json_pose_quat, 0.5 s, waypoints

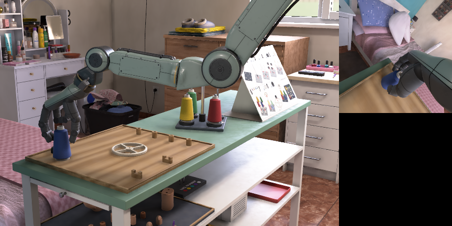R 714 247 78, 0 0 -100, 93 37 0, 49, tips 20 22 149, 31 90 150, 8 90 150, -13 48 80. Base. Camera -245 1083 464, 55 -80 -25, -82 -57 1
{"arm": {"position": [0.714, 0.247, 0.078], "rotation": [0.001, 0.563, 0.827, 0.002], "gripper": 0.049, "thumb": [0.020, 0.022, 0.149], "index": [0.031, 0.090, 0.150], "middle": [0.008, 0.090, 0.150], "ring": [-0.013, 0.048, 0.080]}, "base": [0.000, 0.000, 0.000]}

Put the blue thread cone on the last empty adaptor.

{"arm": {"gripper": 0.033, "thumb": [0.020, 0.030, 0.149], "index": [0.031, 0.081, 0.150], "middle": [0.008, 0.080, 0.150]}}
